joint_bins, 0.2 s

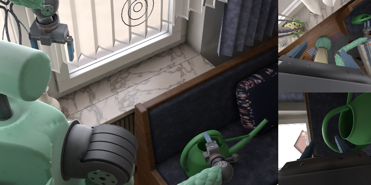R joints 7 -5 46 85 69 -66 -10, 718 -488 306, 90 35 -24, -14 -28 -95, 68. L joints 168 11 -144 135 151 -44 56, 484 58 930, 4 3 -100, 0 -100 -3, 110. Torso joints 874. Camera -540 -451 1851, 69 15 -71, 20 -98 -2

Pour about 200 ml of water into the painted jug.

130 123 136 118 156 130 94 157 128 128 128 128 128 128 128 255 128
